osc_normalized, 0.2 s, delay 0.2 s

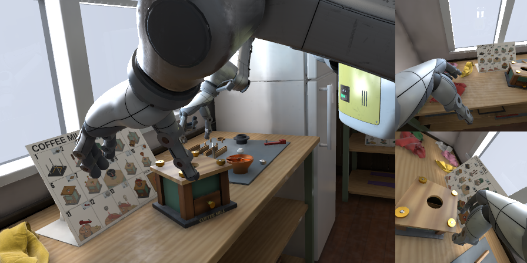R 524 -258 199, -1 -1 -100, 97 26 -1, 38, tips 13 14 134, 16 88 135, 7 47 80, -11 43 71. L 583 419 342, -9 -50 -86, -94 33 -10, 104, tips 9 10 133, 25 -112 135, 6 -113 135, -11 -113 131. Base. Camera 514 845 473, 0 -97 -23, -100 2 -8

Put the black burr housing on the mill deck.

[-0.147, -0.258, 0.098, 0.000, 0.000, 0.223, 0.28, 0.000, 0.000, 0.000, 0.000, 0.000, 0.000, 0.000, 0.000, 0.000, 0.000, 0.000, 0.000, -0.004, -0.005, 0.004, 0.000, 0.000, 0.000, -1.00, 0.000, 0.000, 0.000, 0.000, 0.000, 0.000, 0.000, 0.000, 0.000, 0.000, 0.000, 0.000, 0.000, 0.000, 0.000]
